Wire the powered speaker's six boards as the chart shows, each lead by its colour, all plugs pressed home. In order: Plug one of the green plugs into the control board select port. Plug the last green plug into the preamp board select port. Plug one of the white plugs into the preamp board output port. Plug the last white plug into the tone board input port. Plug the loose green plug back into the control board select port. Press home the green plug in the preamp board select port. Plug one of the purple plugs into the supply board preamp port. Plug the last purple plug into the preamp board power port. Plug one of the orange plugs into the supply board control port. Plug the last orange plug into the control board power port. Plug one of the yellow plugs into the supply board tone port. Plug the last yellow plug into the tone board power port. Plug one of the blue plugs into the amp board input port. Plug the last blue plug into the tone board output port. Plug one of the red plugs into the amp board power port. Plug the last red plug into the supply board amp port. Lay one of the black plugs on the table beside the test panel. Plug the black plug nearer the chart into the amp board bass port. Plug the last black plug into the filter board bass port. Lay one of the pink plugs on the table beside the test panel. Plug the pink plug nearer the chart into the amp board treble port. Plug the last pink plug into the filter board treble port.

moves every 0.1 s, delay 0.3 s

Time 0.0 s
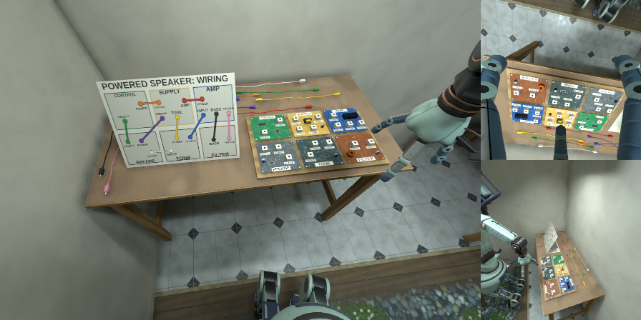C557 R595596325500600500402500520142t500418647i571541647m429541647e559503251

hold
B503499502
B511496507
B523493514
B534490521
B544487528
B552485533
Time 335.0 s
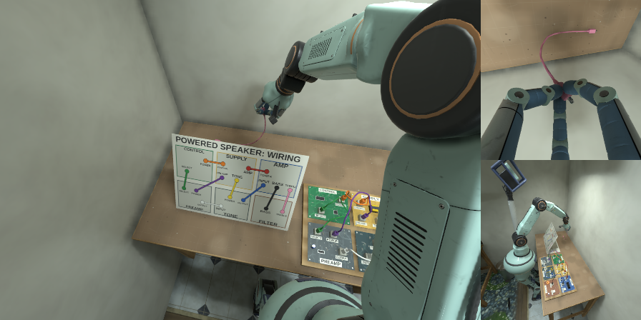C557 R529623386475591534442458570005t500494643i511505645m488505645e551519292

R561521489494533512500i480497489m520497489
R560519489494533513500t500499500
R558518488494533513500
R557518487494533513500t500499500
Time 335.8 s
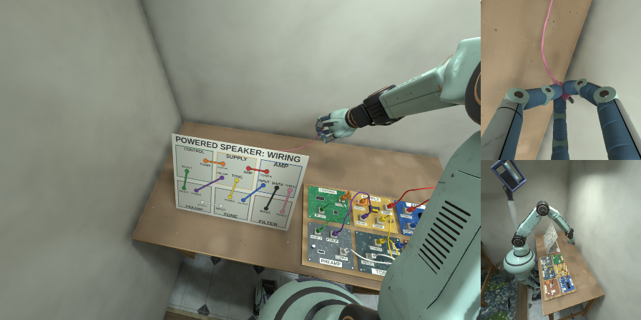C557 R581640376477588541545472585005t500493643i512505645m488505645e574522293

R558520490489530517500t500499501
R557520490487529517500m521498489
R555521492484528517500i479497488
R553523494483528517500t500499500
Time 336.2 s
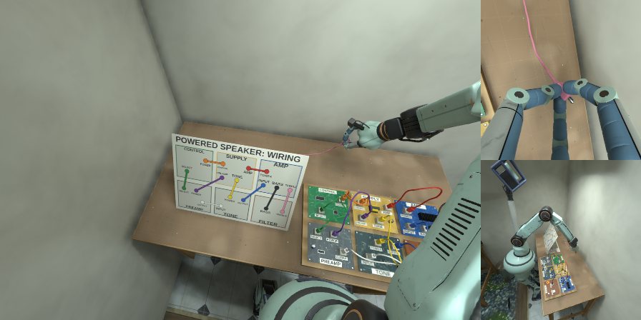C557 R607648371475588541584499555006t500493644i512505645m488505645e589531295

R551524495483526516500
R548524494483524515500
R544525493485521513500
R538526494488517510500
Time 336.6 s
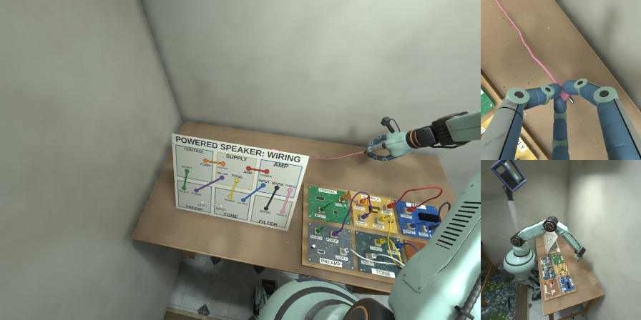C557 R630658368466589530594531514006t500492644i512505645m489505645e605548298

R530525495492512507500
R524524496495508506500
R517521497498504504500m521497488
R512519497501502502500
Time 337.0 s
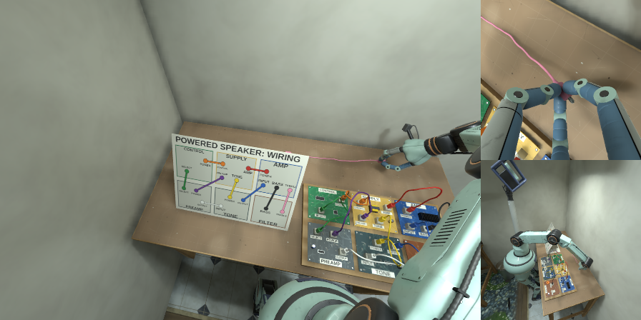C557 R646669364458588523587546482006t500492644i511505645m488505645e618571299

R508514498502501501500
R505509499501500501500
R503506500
R502503500
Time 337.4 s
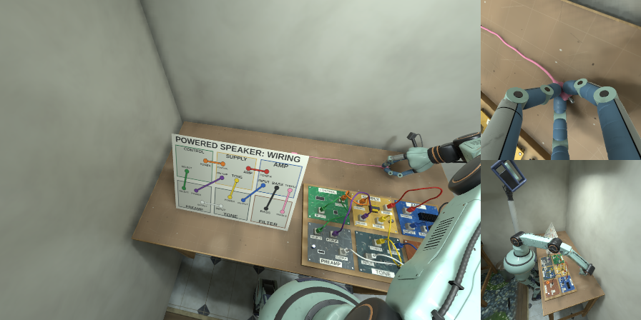C557 R652677363455586524584550478006t500492644i512505645m489505645e622584297

hold
hold
R500501500i484498492m516498492
Ri494499498m506499498
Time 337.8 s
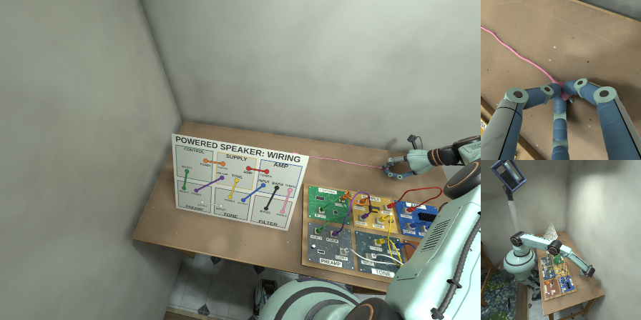C557 R653679363454586524583551478006t500491644i512505645m489505645e623587297

R500499500t500499500i501501500m499501500
R500496500t500497500i502502500m497502500
R500489500t500494500i504503499m496503499
R499482500t500491501i505504500m495505500
R494477501t500492502i505504501
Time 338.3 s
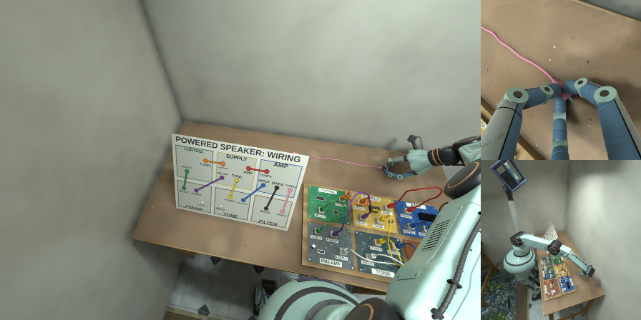C557 R653678363454586524583551478009t500491644i513506646m487505646e623586297

R487474502499499501500t500494502i502503502m498503502
R477474504499499502500m499501501
R468478506499499503500t500498501
R458485509499498504500
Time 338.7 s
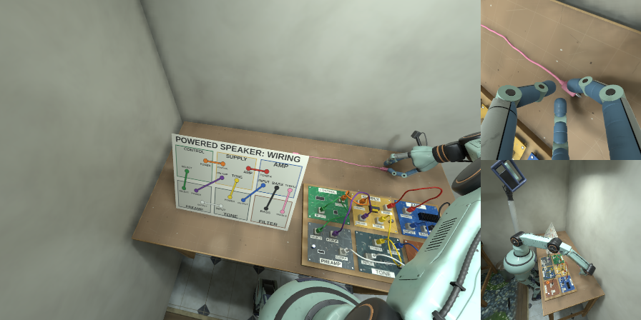C557 R651670363454586524584551479023t500482646i518510646m482510645e621576297

R450492511499498504500
R447497512499498504500
R445498512499498504500
R445497512498498504500
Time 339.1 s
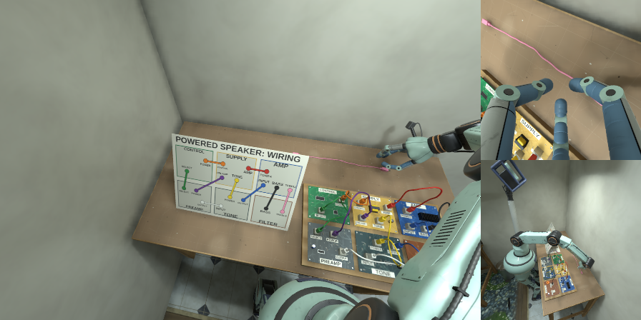C557 R636662366450584522582554480026t500479647i518511647m482511646e613564300

R444496513498498504500
R444499514499498504500
R444501514499498504500
R446503513499499504500
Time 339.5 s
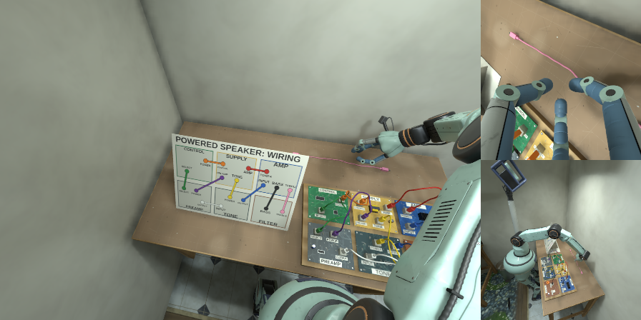C557 R611661372445581519579558481026t500479647i518511647m482511646e602557306

R450504512500499504500
R457509510500499503500
R464515508499499502500
R474519505500499502500
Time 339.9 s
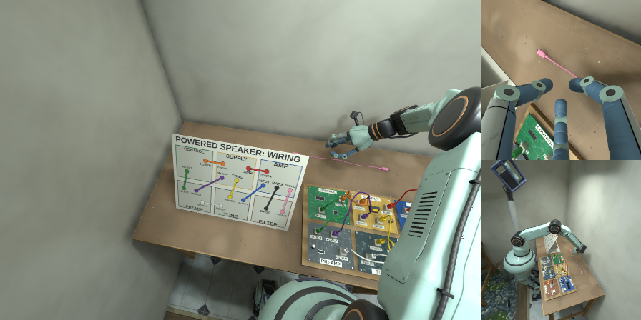C557 R587661377440579516576562481026t500479647i518511647m482511646e592555311

R484520503
R492516501
R496511501
R498505501500500500500
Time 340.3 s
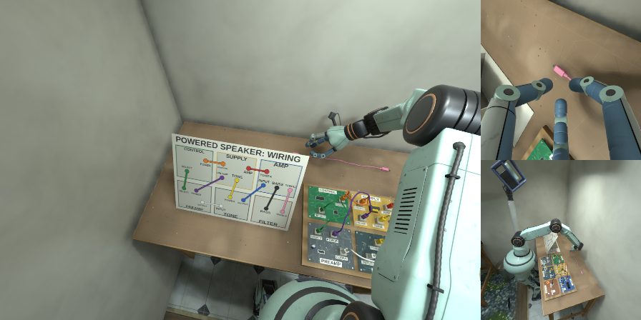C557 R573668380438577515575564483026t500479647i518511647m482511646e587559315

hold
hold
R489505501500498500500
R478510502500496500500
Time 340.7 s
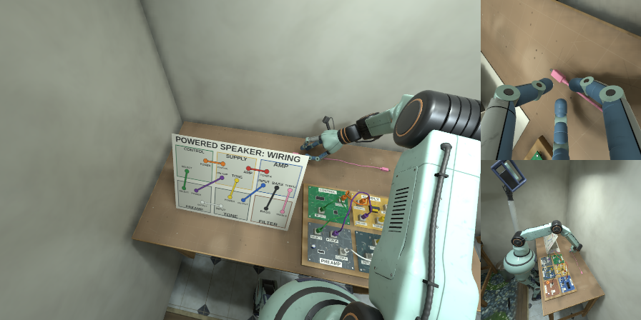C557 R571672381438577515575564482026t500479647i518511647m482511646e586562316

R479513503500497500500
R487513502500498500500
R494512501
R497508500
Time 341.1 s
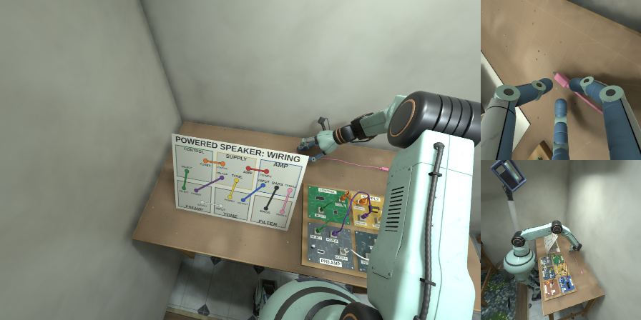C557 R565675381437577512575564485026t500479647i518511647m482511646e583564318

R499504500
Ri501501500
hold
Ri502503500m499502501
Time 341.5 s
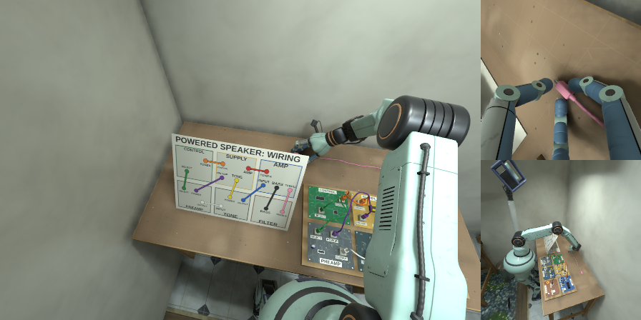C557 R562679382437577512575564486025t500479647i517509646m482510646e582567319

Rt500505500i497500501m503500501
R499502500
R499503501t500506500m503499501
Rt500505500i496499501m504499501
R500503501t500505500i496499501m504499501
Rt500505499i496499500m505499500
